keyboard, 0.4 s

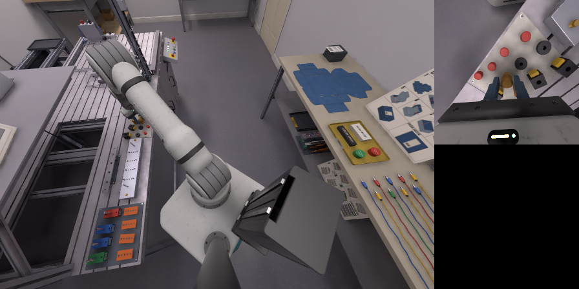R -473 708 566, 0 100 0, -60 0 -80, 32. Base. Camera 734, 0 87 49, 100 0 0

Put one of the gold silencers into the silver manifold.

> x31
